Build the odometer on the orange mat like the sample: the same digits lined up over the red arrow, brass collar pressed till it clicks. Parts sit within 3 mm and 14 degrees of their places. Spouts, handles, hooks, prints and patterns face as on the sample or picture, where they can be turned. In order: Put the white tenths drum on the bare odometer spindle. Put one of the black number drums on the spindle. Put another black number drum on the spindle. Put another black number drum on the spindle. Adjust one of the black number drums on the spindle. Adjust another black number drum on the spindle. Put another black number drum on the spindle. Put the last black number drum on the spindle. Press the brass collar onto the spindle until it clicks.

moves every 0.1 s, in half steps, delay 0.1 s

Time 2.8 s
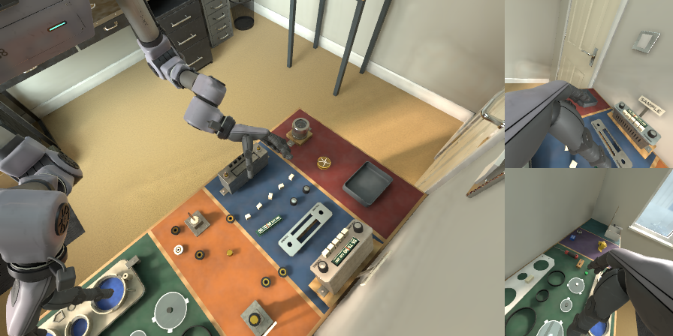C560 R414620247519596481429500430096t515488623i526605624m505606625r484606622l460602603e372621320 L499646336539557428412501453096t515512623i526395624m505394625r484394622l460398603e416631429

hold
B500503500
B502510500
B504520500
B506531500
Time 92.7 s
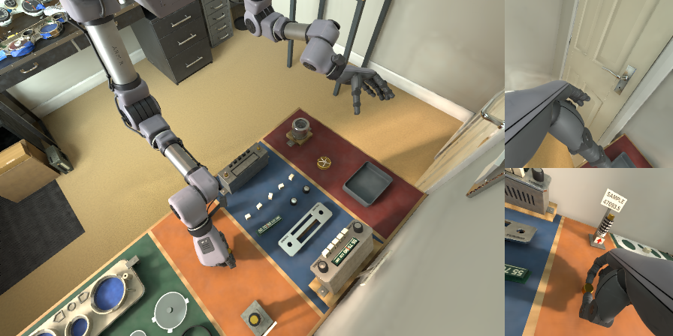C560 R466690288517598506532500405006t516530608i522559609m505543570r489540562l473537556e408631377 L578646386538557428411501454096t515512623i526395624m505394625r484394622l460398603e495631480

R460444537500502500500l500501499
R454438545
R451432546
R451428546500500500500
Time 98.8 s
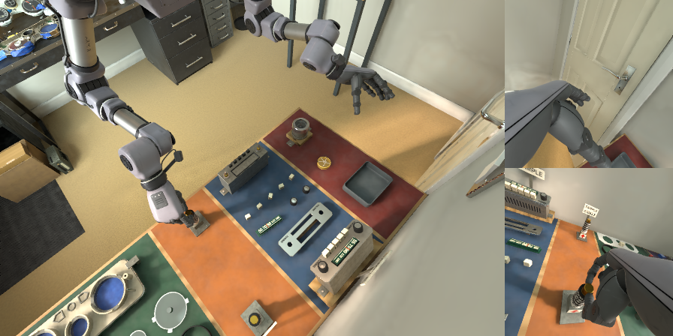C560 R440670311517598505531499405007t512530609i522560611m505545562r488543556l472540551e369620393 L578646386538558428411501454096t515512623i526395624m505394625r484394622l460398603e495631480

R500478497t502493499i501509499m500499505r500498505l500499504
R498468489504496495500t502492500i501511499m500498507r500499505
R497462480506490489500t502491501i501510499m500498508r500499505l500499504
R494466471509484484500t502495500m500500506r500499505l500499504
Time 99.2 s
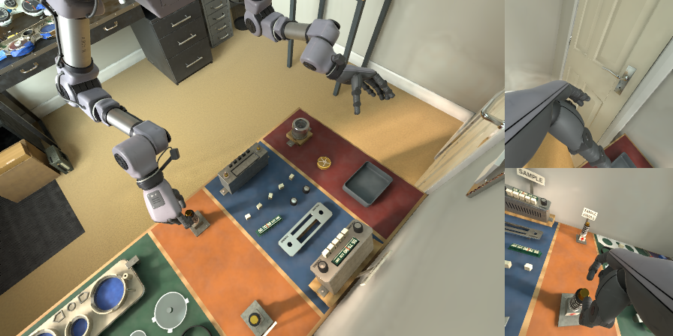C560 R440665310519598506533500406019t514523609i523570609m505543568r488541560l473539554e366618390 L578646387538558428411501454096t515512623i526395624m505394625r484394622l460398603e495631480

R492476467514480481500m500501505r500499505l500499504
R490482460517476478500r500499504
R487486458518476476500l500499502
R485492456518478479500
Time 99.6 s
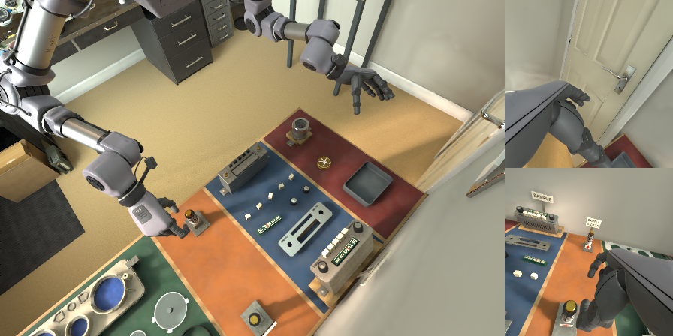C560 R438660303531593520547503412025t515519609i523574609m505544574r489540566l473538559e349600367 L578646386538557428411501454096t515512623i526395624m505394625r484394622l460398603e495631480

R484496458517478480500
R486498459516482482500
R484498461516484485500
R486498465517484488500
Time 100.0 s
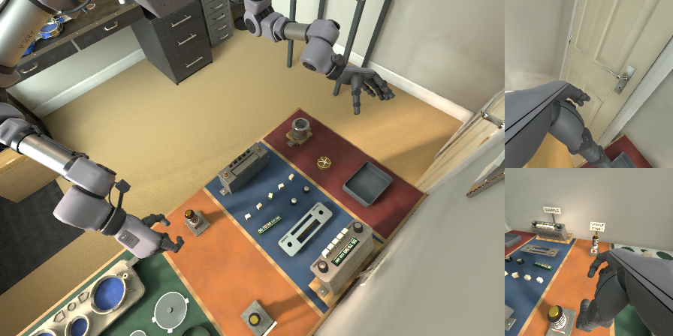C560 R435659295539585536561506421025t515519609i523574609m505544574r489540566l473537559e346582347 L578646386538557428411501454096t515512623i526395624m505394625r484394622l460398603e495631480

R487498468514484488500
R489498472511488488500
R489498474508492493500
R490500480504496498500
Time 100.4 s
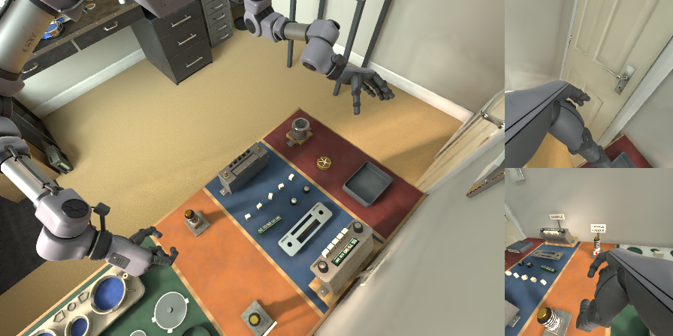C560 R433658288542577548569507428025t515519609i523574609m505544574r489540566l473537559e351583341 L578646386538558428411501454096t515512623i526395624m505394625r484394622l460398603e495631480

R494500488
hold
R498502499
hold
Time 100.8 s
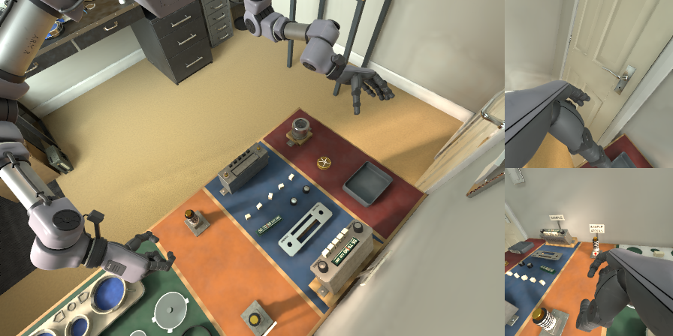C560 R431658286542577549569508429025t515519609i523574609m505544574r489540566l473537559e353585340 L578646386538558428411501454096t515512623i526395624m505394625r484394622l460398603e495631480

hold
hold
hold
hold
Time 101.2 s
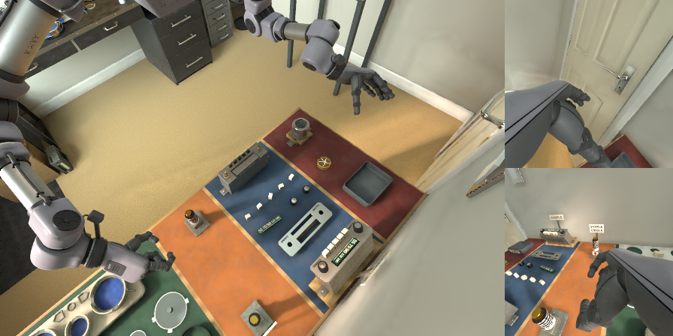C560 R431658286541577549569508428025t515519609i523574609m505544574r489540566l473537559e353585340 L578646386538558428411501454096t515512623i526395624m505394625r484394622l460398603e495631480

hold
hold
hold
hold
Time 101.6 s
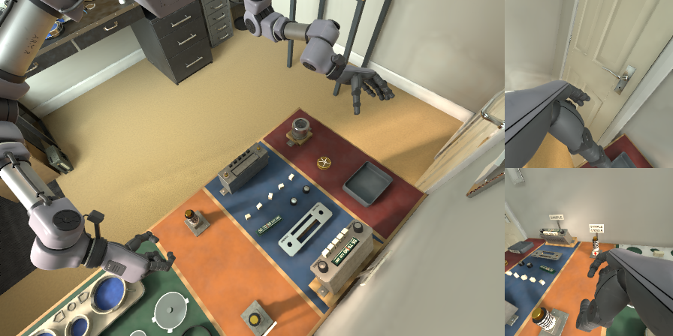C560 R431658286541577549569508428025t515519609i523574609m505544574r489540566l473537559e353585340 L578646386538558428411501454096t515512623i526395624m505394625r484394622l460398603e495631480

done
